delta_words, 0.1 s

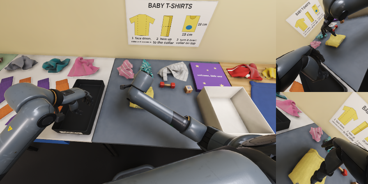R -1 543 446, 0 100 7, -5 -7 100, 96, tips 18 -12 122, 29 106 123, 6 107 125, -18 107 121. L -237 462 266, 1 100 0, -47 0 -88, 36, tips 16 -20 124, 26 -72 125, 6 -73 125, -15 -73 121. Base. Head -14 53. Camera 663, 0 79 61, 100 0 0

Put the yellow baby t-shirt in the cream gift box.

R right 8 up 9 near 33 tipaway 0t500500500i500500500m500500500r500500500 L right 0 open 1t500500500i500501500m500501500r500500500 B500500500
